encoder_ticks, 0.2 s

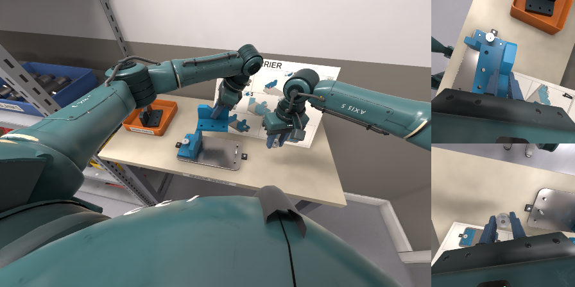R joints 83 23 -90 91 -96 88 -141, 473 -66 111, -1 -1 -100, -47 88 0, 29. L joints 81 16 -83 69 69 -115 -26, 526 161 140, -11 43 -89, 97 25 0, 18. Torso joints 445. Base. Head 18 51. Camera 102 23 517, 60 19 -78, 30 -95 0
2993,2314,1025,3078,953,3049,448,29,2969,2231,1104,2832,2832,736,1750,18,445,0,0,2048,2248,2631

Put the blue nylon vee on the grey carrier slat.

2993,2314,1025,3079,953,3049,449,0,2993,2218,1075,2815,2909,733,1865,0,445,0,0,2048,2249,2631
